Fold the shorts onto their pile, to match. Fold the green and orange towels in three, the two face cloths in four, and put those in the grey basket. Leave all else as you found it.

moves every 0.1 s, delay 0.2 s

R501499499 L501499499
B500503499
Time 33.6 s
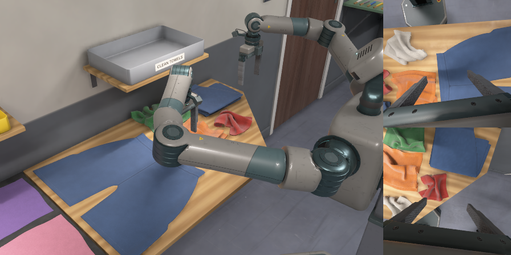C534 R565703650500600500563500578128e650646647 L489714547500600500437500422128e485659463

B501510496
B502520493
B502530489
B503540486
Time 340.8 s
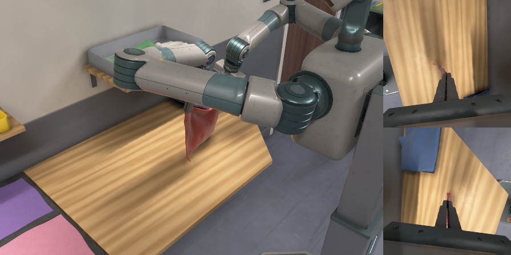C534 R530706602480596519570527434004e604618644 L495695565480596519429473565003e459612486

R530523474497500496500 L530532474497500496500e501519506
R529525476497500497500 L528534475497500497500e499522504
R528527478497500497500 L527537477497500497500
R526528479497501497500 L525538477497500497500
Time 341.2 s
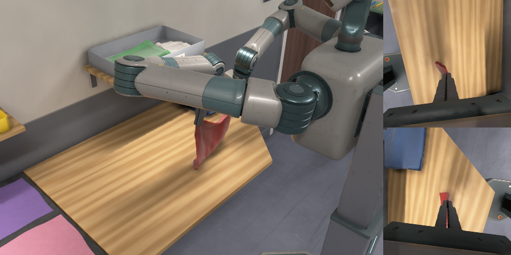C534 R540714592484598515572521434004e603623644 L506705555484598515428478566003e459617486

R525529480497501497500 L523540479497500497500
R524530481498500497500 L522540479498500497500
R523531481498500497500 L522540479498500497500
R523531481498500497500e497525496 L522539479
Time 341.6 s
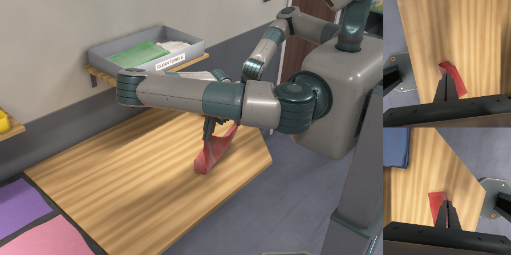C534 R548723585487599511572517432004e603631644 L513718547487599511428483567003e459627488

R520528483498500498500 L519534482498500498500
R516522486498500499500 L516528486
R512516490 L511520490
R509512493499500499500 L508514493499500499500
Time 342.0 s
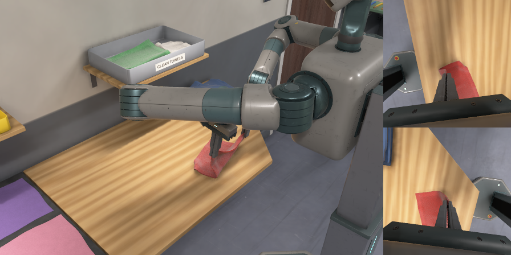C534 R555734579490599509572514432004e602640642 L520731541490599509427486567003e460639488

L505508496
hold
hold
hold
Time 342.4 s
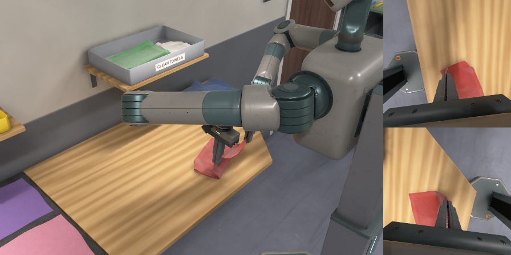C534 R558738577491599508573513432004e602645642 L522736538491599508427488568003e461644489

R497496504499497499500 L501496500500497499500
R493493510499494498500 L502493502499494498500
R485490518498489497500 L502489504498489497500
R480489523497485496500 L501488506497485496500
R474490526497483496500 L499489508497483495500
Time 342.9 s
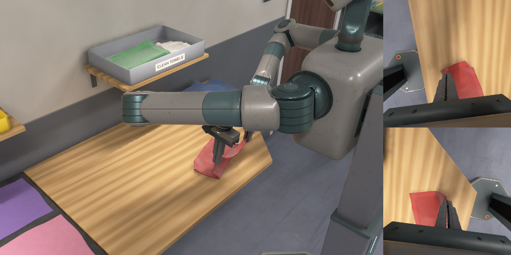C534 R557737578491599508575512434004e603643642 L522735539491599508425488566003e461644488

R471493526497484495500e496477501 L495492509497483495500
R469499522497488495500 L487497511497487495500e497495494
R467504519497492495500 L478502512497492495500e497494492
R468511515498496495500 L470508514498497495500e497496489
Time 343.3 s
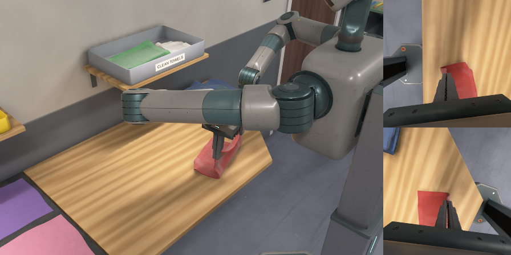C534 R549734587495600503585505448004e604635644 L522732541495600503414495552003e461643489

R469516514498498496500 L468512515498498495500e497499489
R472520512499499496500 L468517514499499496500
R475523511498500497500 L471522513499499496500
R479526509499500497500 L474526511499500497500
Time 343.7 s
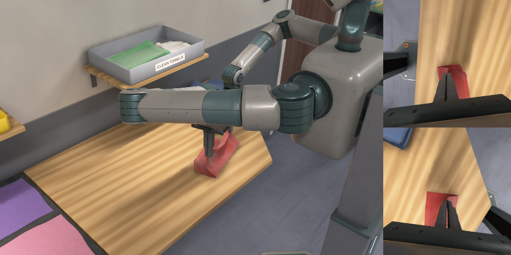C534 R538737593502600499589498454004e598634641 L514734546501600499411502546003e460641486

R483527509499500497500 L477528510499500497500
R487524507 L481525508499500498500
R490520505499500498500 L485522506
R494515502 L490516505500500499500
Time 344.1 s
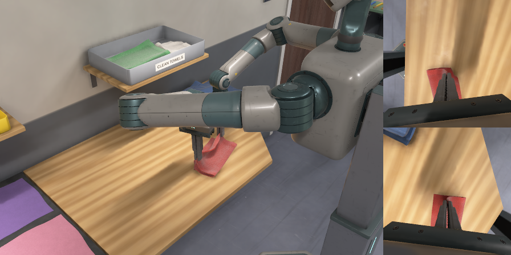C534 R530746597506600497589494454004e592640637 L504742551506600497411506545003e460645484

R497510501 L494511503
R499505501
hold
R501500500 L501500500
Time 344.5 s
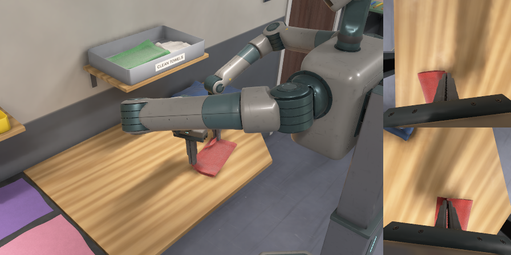C534 R527752598508600496589492454004e589645635 L500749553508600496411508545003e461649485

hold
hold
R498499501501500501511 L499499500500500501512
R495499502502500504535 L498498501501500502531
R489498505504500508500 L495497502502500504500
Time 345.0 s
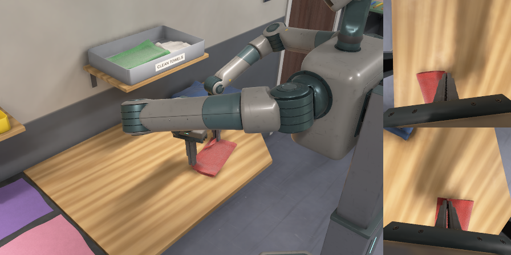C534 R527753599507600496589492454004e589645635 L499750553508600497411508545003e461649485

R486496506505499512500 L494495503503500506504
R483495508506500514500 L495491503503500507500
R483494508506500514500 L497487502503500506504
R483494508505500511500 L500484500502500505500
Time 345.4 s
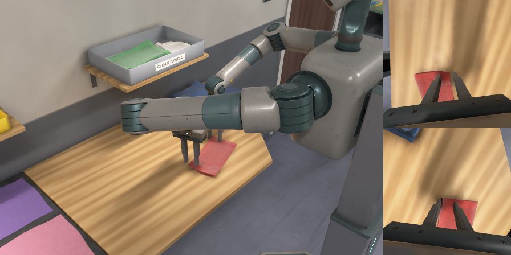C534 R524753600500600500589500454039e590645636 L498749554504600498411504545038e461649485

R485492507504500508503 L502483499502500505500e498488502
R489488505502500504500 L504483498
R495484502501500501500 L506484497501500503500
R500480500500500499500 L508487496501500502500
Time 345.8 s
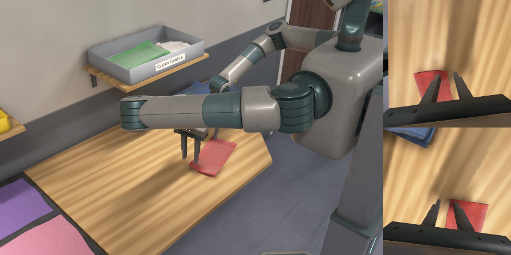C534 R518751603487599507588515455042e592644637 L497745555497600502411497545042e460646485

R502479499499500498500 L508490496
R503481498e498487501 L507493496500500501500
R502486499 L505495497
R502491499
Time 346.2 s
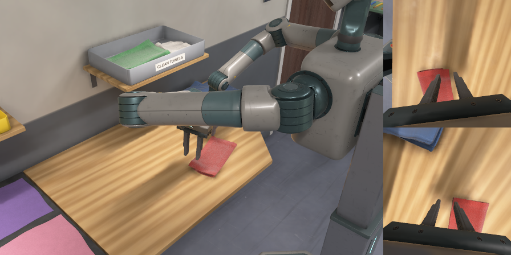C534 R517745604486599507588515455042e592640637 L499740554494600503411493545042e460643485

L502498499
hold
hold
R504498502 L502499499500503500500
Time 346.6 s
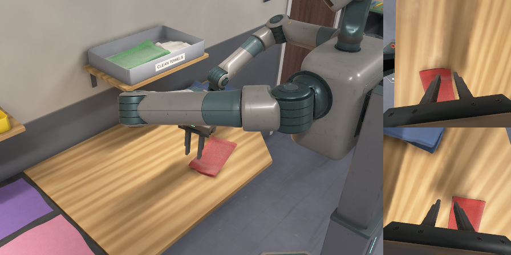C534 R517742604487599507588514455042e592637638 L500739553494600503411493545042e460642485

R509496504 L503499498500508500500
R515493507500500499500 L505499497500513500500
R519491510499501499500 L506499497500517500500
R522490511 L506499497500520500500
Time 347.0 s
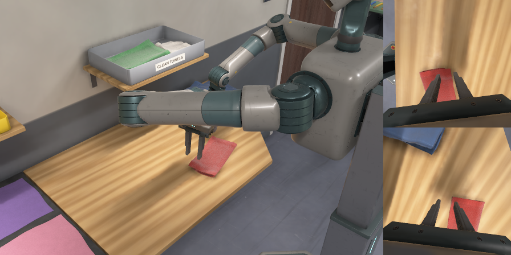C534 R519741604487599507588514455042e593637638 L500739553494600503414493550042e460642485

R523490512 L506498497500521500500
R524490512500501499500 L506498497500522500500
R525490512 L506499496501521500500e500493502
R525490511500501499500 L505499496501521500500e500494501
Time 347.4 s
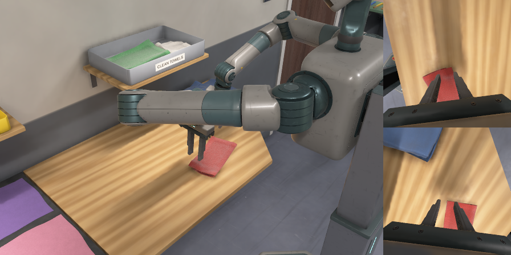C534 R526738608488599506588513454042e600635642 L502739552495600504427493568042e459641485

R525490511500501499500 L505499496500521500503e499492501
R525489512499501499500 L506499497500521500500
R526489512499501499500 L506499497500521500500
R526489512499501499500e523490508 L505499497500521500500
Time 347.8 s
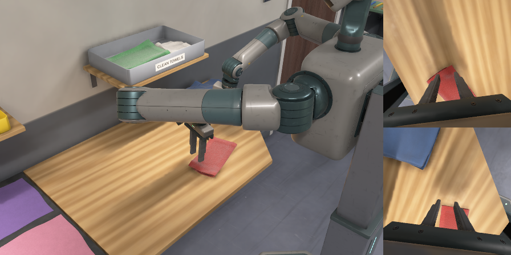C534 R534735612489599506587512453042e608632645 L504739551496600506446493584045e459639484

R527489511500501499500 L505499497500521500500
R527488512500501499500 L505500496500521500500
R530487512500501498500 L506501496500521500500
R531486513 L506502496500522500500
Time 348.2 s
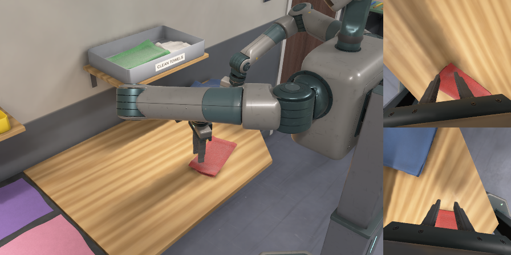C534 R543731616490599505587511452042e617629648 L505739550498600506469493595045e459637485

R533485513 L506503497500522500500
R534485513499501499500 L506505496500521500500
R534485513 L506506496500521500500
R534485513499502499500e534489503 L506507496500521500500
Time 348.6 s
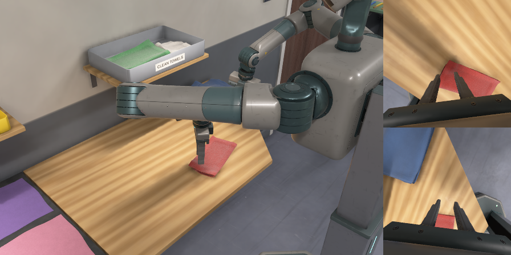C534 R553727620491599505587510451042e628625651 L507740549500600507494493600045e459636485

R533486512 L506507497500521500500
R531487511500501498500 L504508497500521500500
R530488510500501498500 L504508497501521500500
R527490509 L503508498501521500500
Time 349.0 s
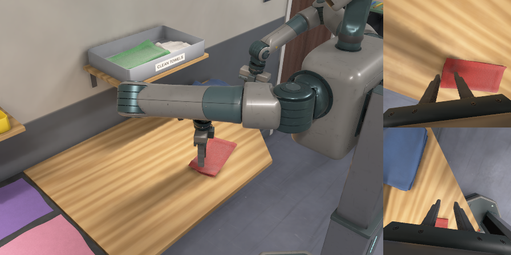C534 R565722624492600504586509450042e641622652 L509743548501600506519494598045e459636486

R527491509500501499500 L502509498500520500500e501497507
R531491510 L501512499500514500500
R537491512 L501516499
R537491512 L501519498
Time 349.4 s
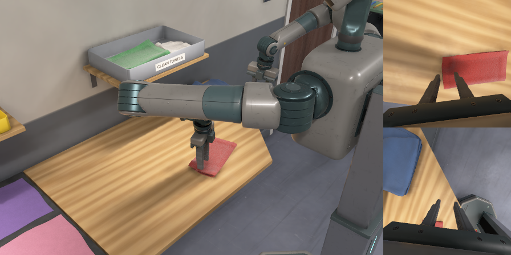C534 R574719628493600504586508449042e652620651 L510746547503600506542493590045e459636487

R532493509e534499494 L501520498
R523496505e524497496 L500517498
R514497502 L500514499
R507498501 L500508499
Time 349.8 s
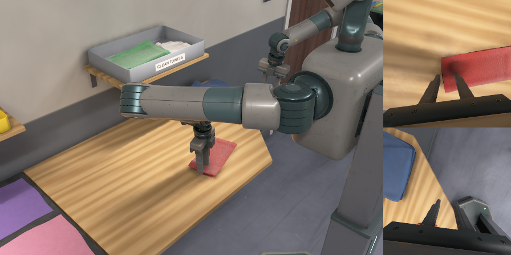C534 R586716631493600504586508449042e667620649 L510752547503600506545493589045e460639489

hold
hold
hold
hold
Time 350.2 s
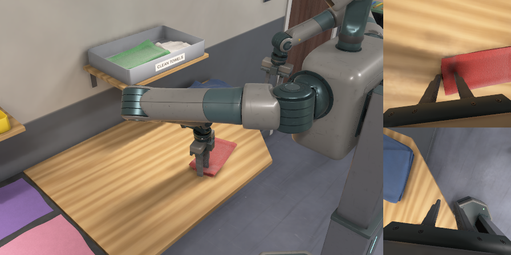C534 R589716632494600504586508449042e671620648 L510755547503600506545493589044e461641489

hold
hold
R499498498
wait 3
L501502500500500500497
L501502502
